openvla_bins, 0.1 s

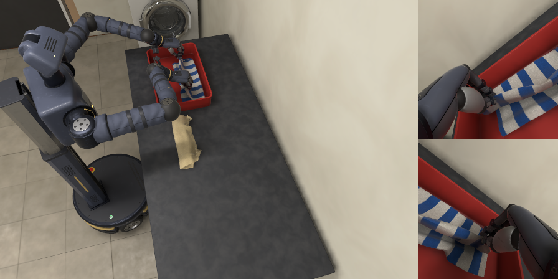R -116 -293 1534, 28 45 85, 93 -35 -12, 0, tips 14 40 125, 22 50 126, 3 48 125, -12 47 122, -27 49 110. L -171 -482 1654, 28 45 85, -93 35 12, 0, tips 16 -38 125, 21 -50 125, 4 -51 125, -12 -47 122, -27 -49 110. Base. Camera 2082, 1 -54 -84

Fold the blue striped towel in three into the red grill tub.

121 136 136 127 130 127 0 128 128 128 128 128 128 128 128 128 128 128 128 128 128 128 121 135 137 129 130 127 0 128 128 128 128 128 128 128 128 128 128 128 128 128 128 128 128 128 128
